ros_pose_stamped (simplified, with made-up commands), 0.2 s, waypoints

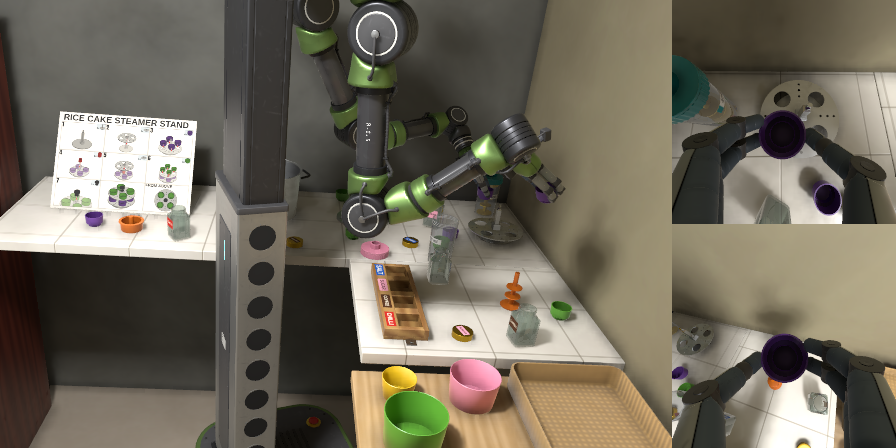R 473 -324 1245, 76 2 -65, 2 -100 0, 41, tips 0 -29 145, 12 29 147, -12 29 146. L 677 159 1042, 50 -20 -84, -41 -91 -2, 41, tips 0 29 145, 12 -30 146, -12 -29 146. Base. Camera -469 -1354 1708, 36 84 -41, 93 -36 8
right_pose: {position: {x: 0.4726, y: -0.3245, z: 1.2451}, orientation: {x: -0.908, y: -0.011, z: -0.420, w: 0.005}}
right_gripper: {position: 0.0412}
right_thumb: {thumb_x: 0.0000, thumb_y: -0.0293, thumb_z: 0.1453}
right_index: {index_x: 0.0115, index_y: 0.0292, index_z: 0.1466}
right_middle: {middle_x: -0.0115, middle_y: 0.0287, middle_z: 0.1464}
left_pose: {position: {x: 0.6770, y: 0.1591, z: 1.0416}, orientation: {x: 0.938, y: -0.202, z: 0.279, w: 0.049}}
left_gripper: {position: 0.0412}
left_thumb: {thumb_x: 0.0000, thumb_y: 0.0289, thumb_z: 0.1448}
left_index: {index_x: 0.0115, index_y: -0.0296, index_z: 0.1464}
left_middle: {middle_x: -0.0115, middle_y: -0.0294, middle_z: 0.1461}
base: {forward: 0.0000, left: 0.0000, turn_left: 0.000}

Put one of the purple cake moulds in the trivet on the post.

right_pose: {position: {x: 0.4728, y: -0.3245, z: 1.2450}, orientation: {x: -0.907, y: -0.011, z: -0.420, w: 0.005}}
right_gripper: {position: 0.0263}
right_thumb: {thumb_x: 0.0000, thumb_y: -0.0198, thumb_z: 0.1433}
right_index: {index_x: 0.0115, index_y: 0.0213, index_z: 0.1451}
right_middle: {middle_x: -0.0115, middle_y: 0.0220, middle_z: 0.1450}
left_pose: {position: {x: 0.6779, y: 0.1573, z: 1.0218}, orientation: {x: 0.938, y: -0.204, z: 0.277, w: 0.047}}
left_gripper: {position: 0.0268}
left_thumb: {thumb_x: 0.0000, thumb_y: 0.0186, thumb_z: 0.1422}
left_index: {index_x: 0.0115, index_y: -0.0208, index_z: 0.1445}
left_middle: {middle_x: -0.0115, middle_y: -0.0215, middle_z: 0.1443}
